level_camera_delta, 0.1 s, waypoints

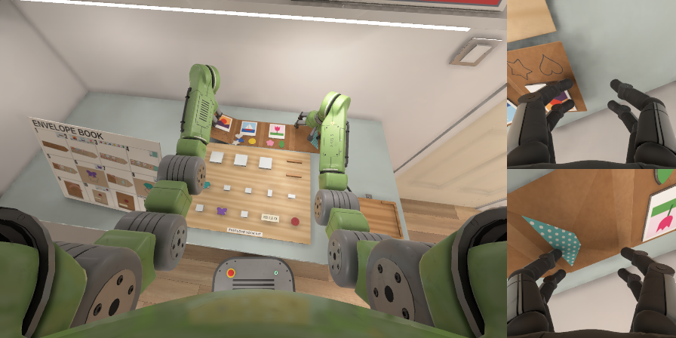R 244 658 578, -2 89 45, -89 -22 40, 87, tips 19 -51 146, 18 51 146, -18 51 146, -18 -51 147. L -203 620 610, -22 93 30, -89 -31 32, 54, tips 19 35 147, 18 -35 146, -18 -35 146, -18 35 146. Base. Head 0 60. Camera 691, 0 87 50, 100 0 0

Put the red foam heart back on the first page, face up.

R500503499500498500501t500499501i500500500r500500500 L490530501500500500501t500500500i500500500m500500500r500500500 B500500500 E501495
